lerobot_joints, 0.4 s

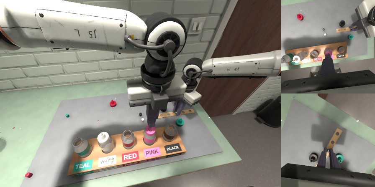R joints 105 49 -121 103 -84 69 -60, 458 -263 25, 0 0 -100, -94 -34 0, 12. L joints 114 -1 -96 95 -66 82 -87, 334 -83 175, 0 0 -100, 0 -100 0, 0. Torso joints 333. Base. Camera 151 -15 489, 71 -13 -69, -18 -98 0
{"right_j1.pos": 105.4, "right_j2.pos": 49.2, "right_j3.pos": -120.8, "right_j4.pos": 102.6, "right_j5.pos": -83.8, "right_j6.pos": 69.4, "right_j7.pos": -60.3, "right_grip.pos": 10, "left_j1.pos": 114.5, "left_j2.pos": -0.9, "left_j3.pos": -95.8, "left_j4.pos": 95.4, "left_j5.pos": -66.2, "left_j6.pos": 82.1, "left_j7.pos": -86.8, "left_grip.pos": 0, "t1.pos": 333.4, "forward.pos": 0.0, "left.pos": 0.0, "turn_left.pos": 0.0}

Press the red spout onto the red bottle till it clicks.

{"right_j1.pos": 113.3, "right_j2.pos": 51.2, "right_j3.pos": -119.4, "right_j4.pos": 107.9, "right_j5.pos": -79.2, "right_j6.pos": 75.6, "right_j7.pos": -58.2, "right_grip.pos": 0, "left_j1.pos": 116.8, "left_j2.pos": 7.4, "left_j3.pos": -95.6, "left_j4.pos": 102.0, "left_j5.pos": -64.4, "left_j6.pos": 83.1, "left_j7.pos": -88.5, "left_grip.pos": 20, "t1.pos": 333.3, "forward.pos": 0.0, "left.pos": 0.0, "turn_left.pos": 0.0}
